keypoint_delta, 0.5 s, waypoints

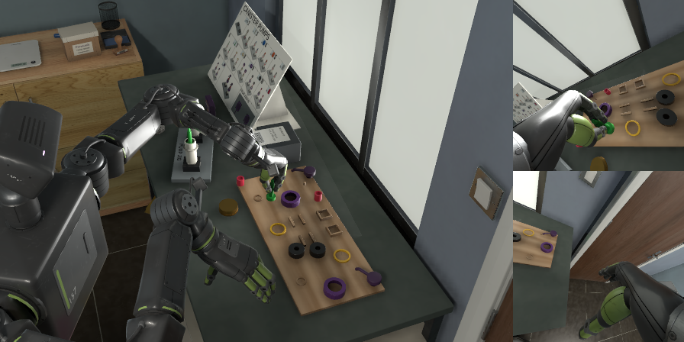R -34 903 716, 0 100 0, 99 0 -15, 96, tips 15 -12 123, 21 106 124, 4 106 125, -13 107 122, -28 104 102. L 40 1028 1132, -3 100 4, -75 0 -67, 2, tips 15 -37 124, 24 -54 126, 6 -55 125, -10 -41 57, -21 -40 52. Base. Camera 1183, 0 65 76, 100 0 0

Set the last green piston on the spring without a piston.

R500500500500500501500500501 L438477604498499509491499503t501490497i498506498m500506497r499499499l500499499 B500500500
